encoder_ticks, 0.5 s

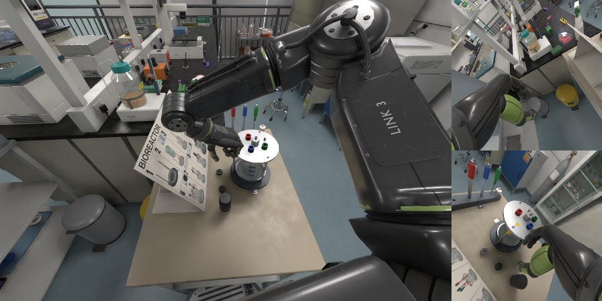R joints 119 10 -120 99 103 -100 158, 437 -105 199, -1 -3 -100, 15 -99 2, 38, tips 15 20 124, 24 74 126, 7 73 125, -10 40 66, -22 39 59. L joints 94 69 -42 102 81 -109 27, 423 388 425, 0 1 -100, -100 0 0, 32, tips 15 -23 124, 21 -71 125, 4 -70 125, -12 -71 121, -27 -72 109. Torso joints 462. Base. Head -15 46. Camera 100 -18 582, 67 -18 -72, -26 -97 0
3400,2157,681,3176,3224,914,3849,38,15,20,124,24,74,126,7,73,125,-10,40,66,-22,39,59,3122,2828,1566,3213,2975,810,2355,32,15,-23,124,21,-71,125,4,-70,125,-12,-71,121,-27,-72,109,462,0,0,2048,1878,2572

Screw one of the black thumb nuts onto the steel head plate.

3257,2122,647,3174,3098,980,3917,38,15,20,124,23,74,126,7,73,125,-10,40,66,-22,39,59,3124,2826,1566,3212,2975,808,2355,32,16,-24,124,21,-71,125,4,-70,125,-12,-71,121,-27,-73,109,461,0,0,2048,1880,2572
